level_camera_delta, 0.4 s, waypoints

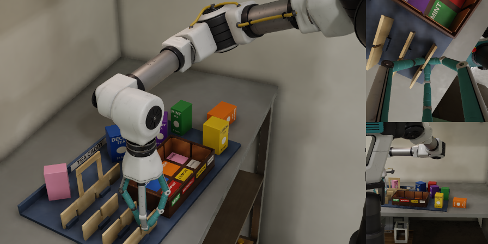R -85 817 826, 0 100 -1, 86 0 -51, 5, tips 0 -12 200, 8 5 200, -5 4 200. Base. Camera 869, 0 55 83, 100 0 0

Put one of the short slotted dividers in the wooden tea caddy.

R500495500500500500517t500523492i475485487m523486487 B500500500
